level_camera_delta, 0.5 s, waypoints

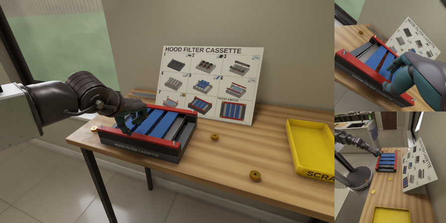R -128 322 473, 6 99 14, 39 -15 91, 33, tips 14 23 122, 24 71 123, 7 72 123, -8 31 78, -19 32 70. Base. Camera 425, -3 50 86, 100 6 0

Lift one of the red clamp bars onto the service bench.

R501502501503501498501t500500500i500500500m500500500r500500500l501500500 B500500500
